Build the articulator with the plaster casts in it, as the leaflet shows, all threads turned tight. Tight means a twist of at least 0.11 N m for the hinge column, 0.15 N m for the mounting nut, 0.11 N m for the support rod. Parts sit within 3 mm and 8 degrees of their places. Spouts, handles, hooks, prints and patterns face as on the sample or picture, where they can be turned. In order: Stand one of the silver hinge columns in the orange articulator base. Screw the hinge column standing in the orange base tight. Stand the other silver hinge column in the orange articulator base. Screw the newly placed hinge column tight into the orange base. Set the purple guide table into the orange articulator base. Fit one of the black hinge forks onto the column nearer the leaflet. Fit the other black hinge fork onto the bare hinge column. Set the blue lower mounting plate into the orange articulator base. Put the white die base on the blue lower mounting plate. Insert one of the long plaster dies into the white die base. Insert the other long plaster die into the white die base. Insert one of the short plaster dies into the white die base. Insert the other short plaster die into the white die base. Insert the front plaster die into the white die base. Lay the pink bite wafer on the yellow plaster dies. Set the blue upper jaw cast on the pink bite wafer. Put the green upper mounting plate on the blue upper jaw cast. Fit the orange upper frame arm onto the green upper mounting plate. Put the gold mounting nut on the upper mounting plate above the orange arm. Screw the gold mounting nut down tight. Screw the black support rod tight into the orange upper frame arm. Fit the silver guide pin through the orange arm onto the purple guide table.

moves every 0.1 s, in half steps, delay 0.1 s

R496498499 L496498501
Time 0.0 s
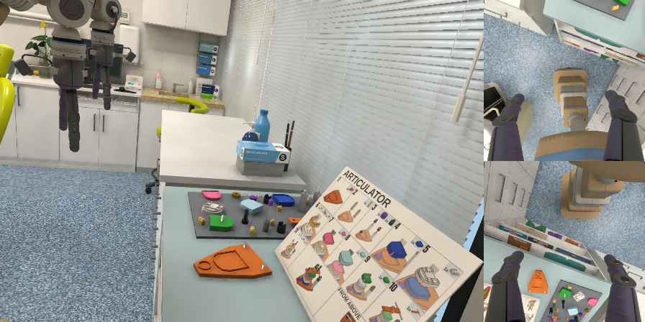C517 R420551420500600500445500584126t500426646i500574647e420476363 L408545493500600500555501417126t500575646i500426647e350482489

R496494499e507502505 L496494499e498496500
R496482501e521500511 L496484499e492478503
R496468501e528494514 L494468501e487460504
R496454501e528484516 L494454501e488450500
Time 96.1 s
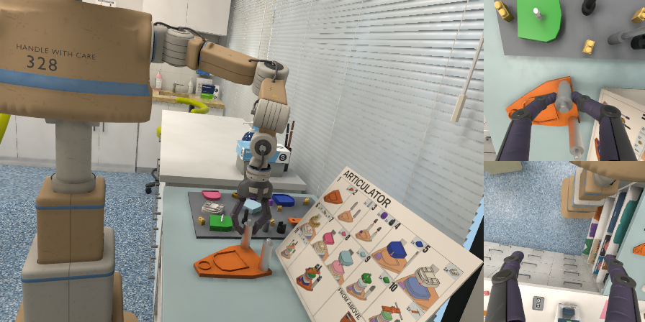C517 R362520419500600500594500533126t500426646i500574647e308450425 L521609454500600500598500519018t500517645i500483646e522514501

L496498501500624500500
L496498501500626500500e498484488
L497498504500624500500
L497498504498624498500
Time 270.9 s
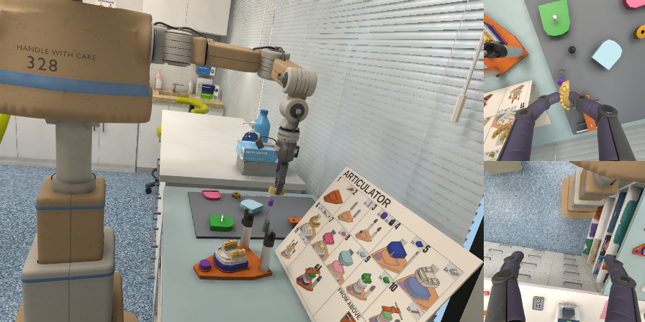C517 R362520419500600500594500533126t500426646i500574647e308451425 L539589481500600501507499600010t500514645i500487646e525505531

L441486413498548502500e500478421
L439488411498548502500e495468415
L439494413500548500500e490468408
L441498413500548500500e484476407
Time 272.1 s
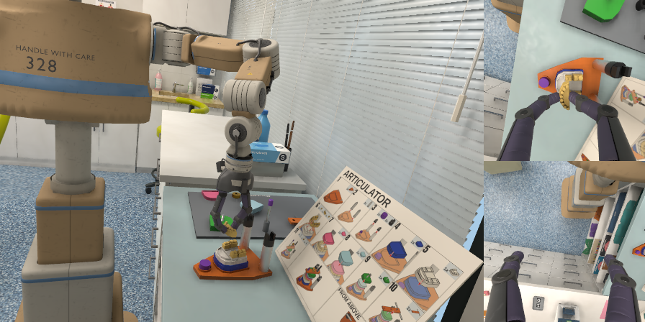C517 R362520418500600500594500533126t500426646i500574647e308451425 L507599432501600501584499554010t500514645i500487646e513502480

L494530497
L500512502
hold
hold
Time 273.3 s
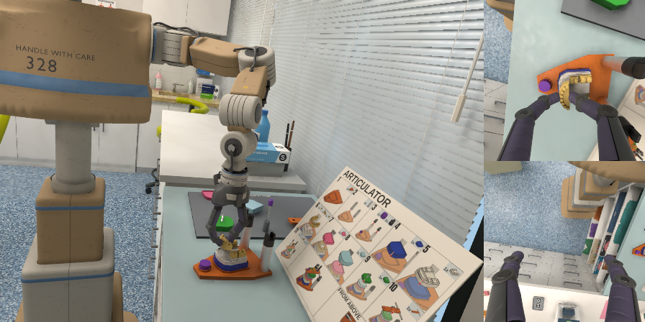C517 R362520419500600500594500533126t500426646i500574647e308451425 L506605431501600500586499551010t500514645i500488646e511507477

hold
L498502502502500500500
L500512502
L500518502502502500500
L498518502
L498512502
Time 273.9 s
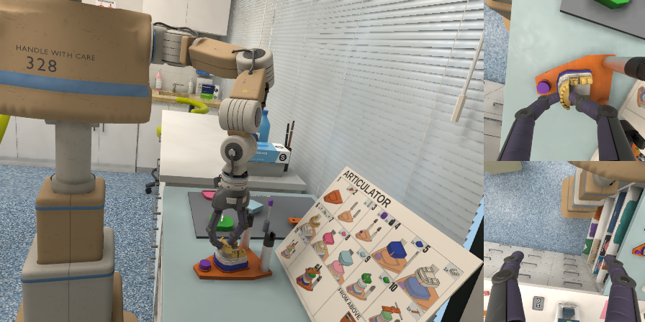C517 R362520419500600500594500533126t500426646i500574647e308451425 L507608431500600502586499551010t500514645i500488646e510509476

L498510502
L498508502
L498508502
L498510502i500532482
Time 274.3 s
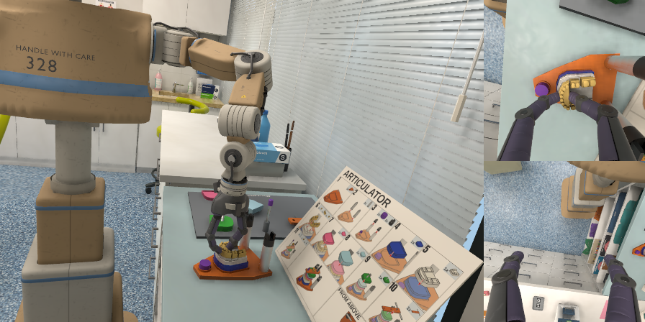C517 R362520419500600500594500533126t500426646i500574647e308451425 L507611431500600502586499551010t500514645i500488646e509510475

L498512502t500479489i500533481
Lt500478488i500534480
Lt500476488i500534480
L499508504t500474486i500536477
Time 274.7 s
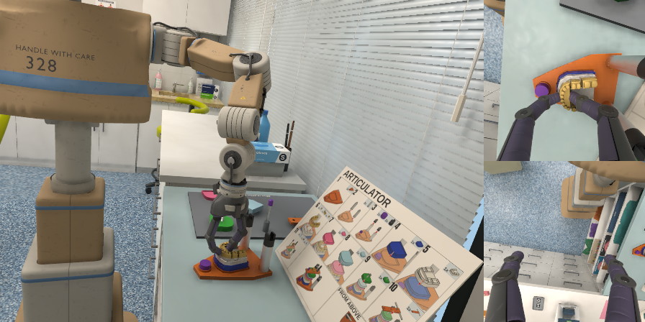C517 R362520419500600500594500533126t500426646i500574647e308451425 L507612430500600501586499551009t500514645i500488645e509511475

Lt500473485i500538475
hold
Lt500472485
Li500539475
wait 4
L497502504t500481491i500527486
L496496501t500495499i500507498
L496496501t500502500i500499500
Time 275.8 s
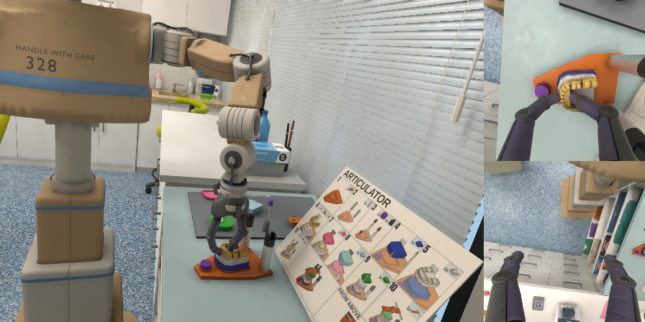C517 R362520419500600500594500533126t500426646i500574647e308451425 L507612430500600501586499551009t500514645i500488645e509511475

L496494501t500504500i500497500
L496486501t500503499i500497499
L498478502
L497474504i500498500
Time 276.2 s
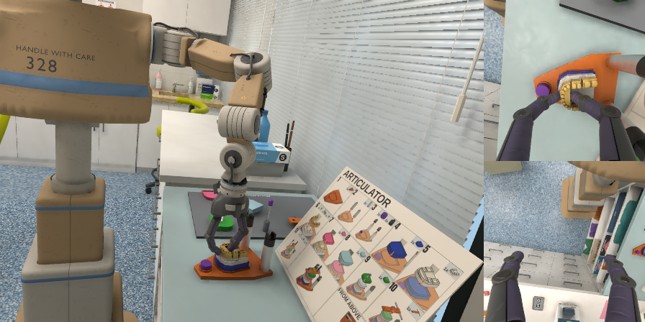C517 R362520418500600500594500533126t500426646i500574647e308451425 L507611430500600502586499551016t500518646i500486645e509510475

L497476504i500497501
L498484502t500501501i500496501
hold
Lt500501501i500497501
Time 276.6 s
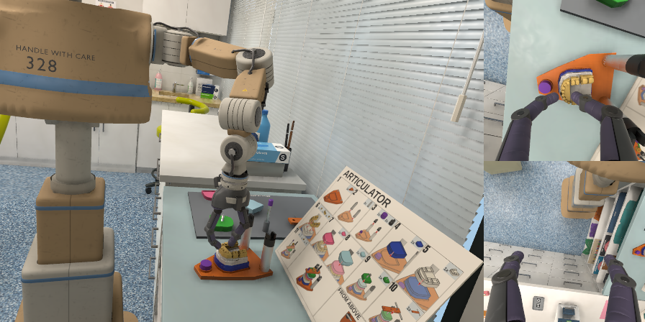C517 R362520419500600500594500533126t500426646i500574647e308451425 L507607430500600501586499551019t500519645i500483646e510508476

Lt500501500
L497496504t500507500i500493501
L497484504t500518500i500482500
L499468506t500524500i500476500
L498448516502500502500
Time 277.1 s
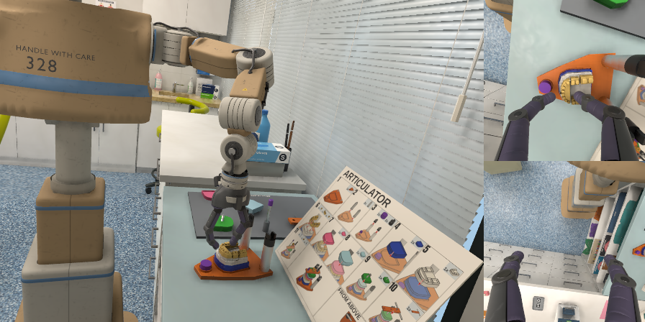C517 R362520419500600500594500533126t500426646i500574647e308451425 L507606430500600502586499551029t500523646i500478647e510508476

L493436533504502503500
L487442567505504505500
L483460599509506505500
L482480619511508506500e535486569
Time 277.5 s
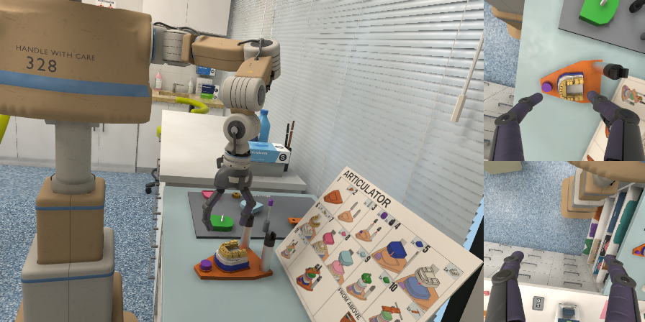C517 R362520418500600500594500533126t500426646i500574647e308451425 L506595437499600503587499550072t500545646i500457647e515501482

L481494623513508508500e531492569
L479508624513508508500
L479514624513508508500
L481520625513508506500
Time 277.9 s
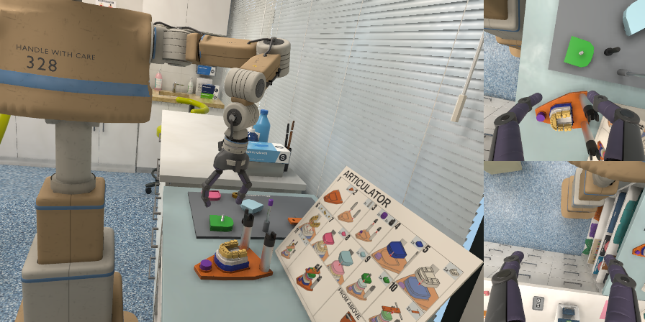C517 R362520419500600500594500533126t500426646i500574647e308451425 L503593458495599510589500545072t500545646i500456646e522500498

L481522625515508506500
L480524622513508506500
L480526620513508506500
L480530618513508506500
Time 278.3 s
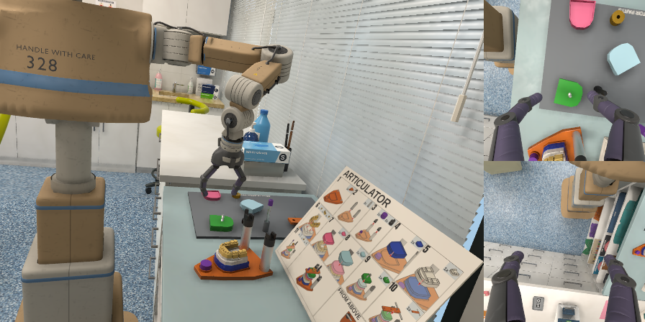C517 R362520419500600500594500533126t500426646i500574647e308451425 L499598487492598520592500539072t500545646i500456646e525504514

L480532618513508506500
L480534616512508504500
L481534608512508504500
L485534599512508504500
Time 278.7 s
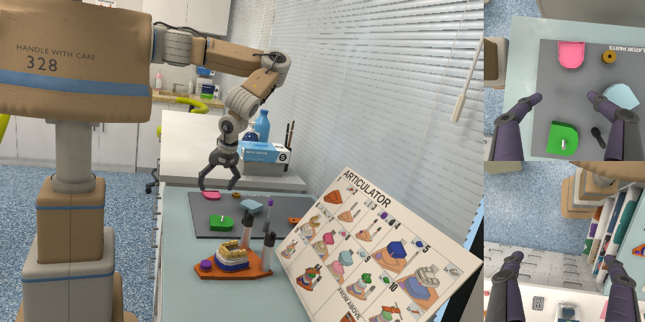C517 R362520419500600500594500533126t500426646i500574647e308451425 L495605511490595529594500534072t500545646i500456646e525508527

L487532585510506503500
L490526559
L493518533502502500500
L496510516
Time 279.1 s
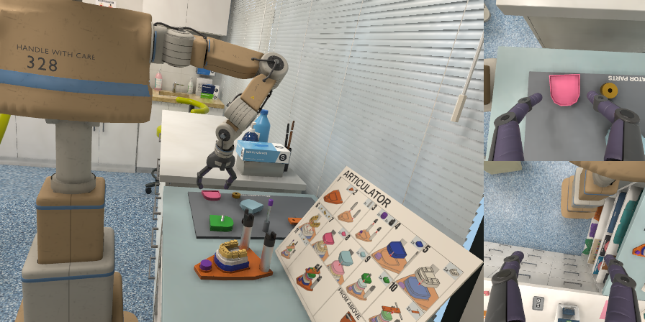C517 R362520419500600500594500533126t500426646i500574647e308451425 L493612528489593535595500530072t500545646i500456646e524511534

hold
hold
hold
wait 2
L496498499
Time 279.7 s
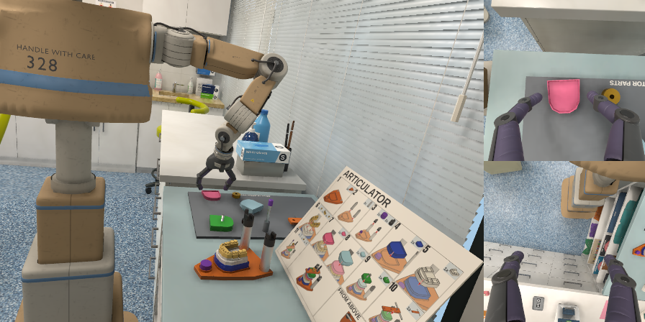C517 R362520419500600500594500533126t500426646i500574647e308451425 L493614530489593535596500530072t500545646i500456646e524511534

hold
hold
hold
L498504502
L498514502
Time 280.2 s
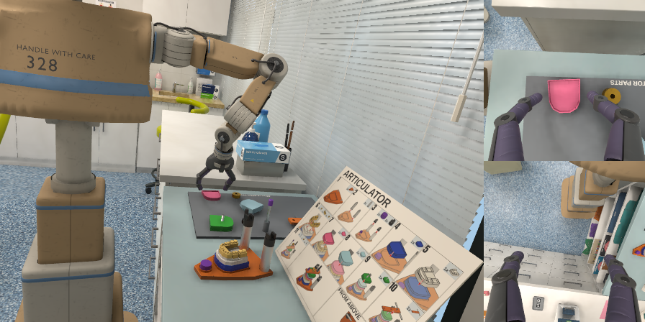C517 R362520419500600500594500533126t500426646i500574647e308451425 L492614530489593535596500530072t500545646i500456646e524511534

L498520500e500514486
L498522500e500516488
L498518502e500512488
L498510502500500500500e499508490
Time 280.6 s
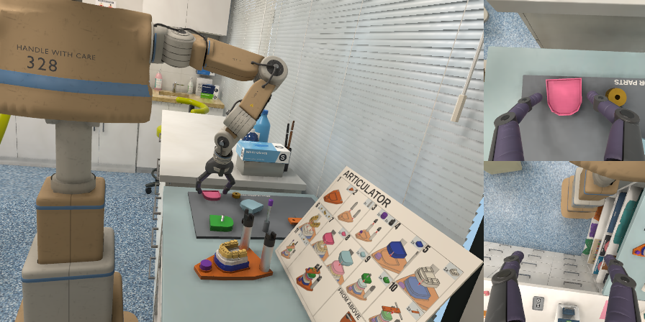C517 R362520419500600500594500533126t500426646i500574647e308451425 L492618530489593536595500530072t500545646i500456646e524513531

L498504500e498508498
hold
hold
hold
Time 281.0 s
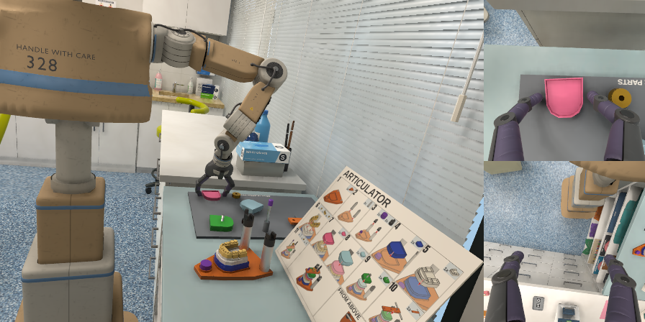C517 R362520419500600500594500533126t500426646i500574647e308451425 L492620530488593536596501530072t500545646i500456646e524515531

Lt500490500i500505500
hold
Lt500495500
L496498499t500495500i500505500
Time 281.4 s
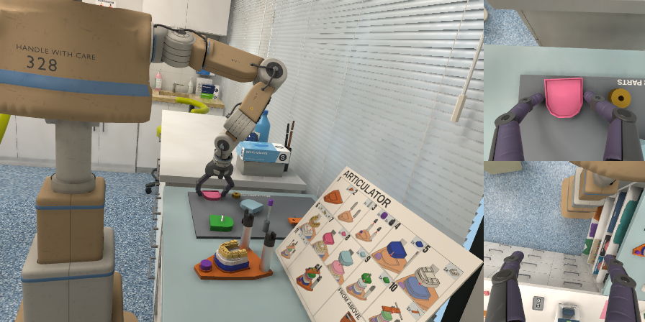C517 R362520419500600500594500533126t500426646i500574647e308451425 L492620530489593536595500530063t500538646i500459646e524515531

L496488499i500505500
L495474493500502500500i500505500
L491458477500508500500t500499500i500501500
L484448453500518500500t500495499i500507499
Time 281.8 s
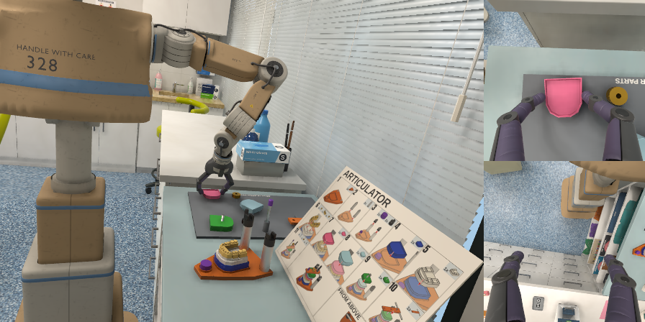C517 R362520419500600500594500533126t500426646i500574647e308451425 L492618529489593536596500529058t500536646i500462646e524514532

L479448429500526500500t500491498i500513498
L478454410502532498500t500488497i500517497e502504383
L481462403502536500500t500489498e490492361
L486466397500540500500t500488498i500518497e479468354
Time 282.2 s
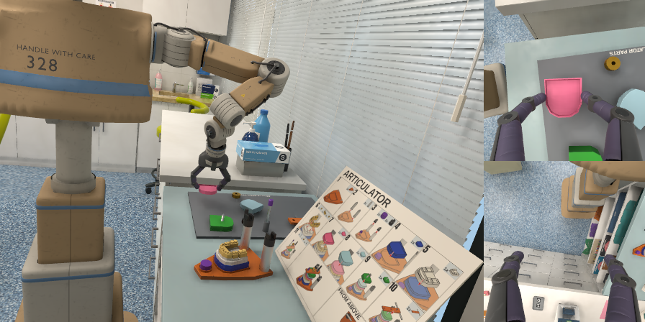C517 R362520419500600500594500533126t500426646i500574647e308451425 L489607513496593537599500510055t500534645i500463646e525514518

L490470396500540500500e467454358
L495474398500540500500e460454380
L502478395500542500500e456464395
L506482396500542500500e450464408
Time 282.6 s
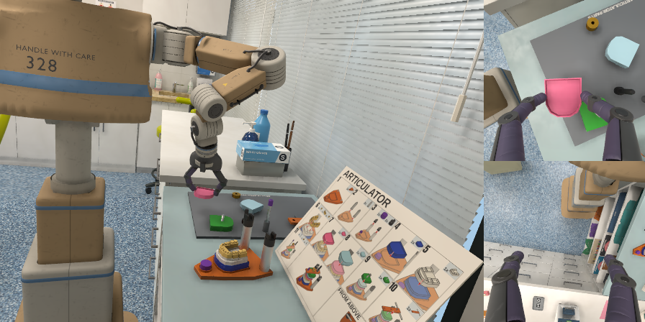C517 R362520418500600500594500533126t500426646i500574647e308451425 L488603494505593537599500485054t500534646i500463646e519506491

L512484395500542500500e450466421
L520486396500542500500e452476435
L526490399500542500500e455486445
L531492403498542500500t500509502i500491502e458486454
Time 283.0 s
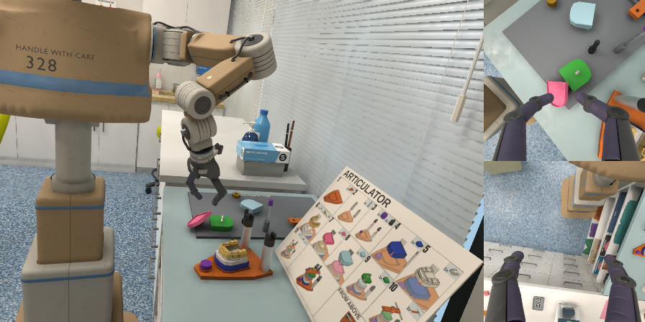C517 R362520418500600500594500533126t500426646i500574647e308451425 L491600472516592535590501457033t500525644i500475644e509500475

L537494406498540500500i500487503
L526496441498526500500
L511498479
hold
